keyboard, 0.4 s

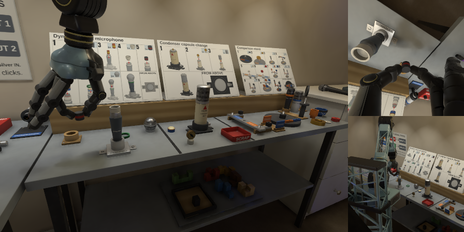R -262 153 465, -21 97 13, -68 -5 -73, 17, tips 0 -21 175, 30 105 172, 0 19 178, -30 95 176. Camera 293, 1 33 95, 100 -3 0

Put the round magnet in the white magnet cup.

> d61 r34 w25 q6 x14
